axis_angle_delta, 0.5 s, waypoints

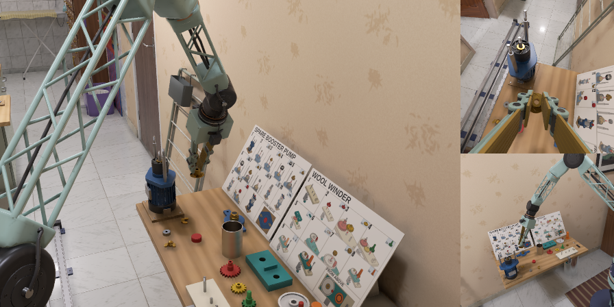R 903 14 241, 31 36 -88, 75 -66 0, 20. Base. Camera -425 -557 913, 87 29 -40, 32 -95 0

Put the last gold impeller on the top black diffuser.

position: 5.8 7.5 7.0; rotation: 0.06 -0.05 1.00 13.7; gripper: 1.3
base: 0.0 0.0 0.0
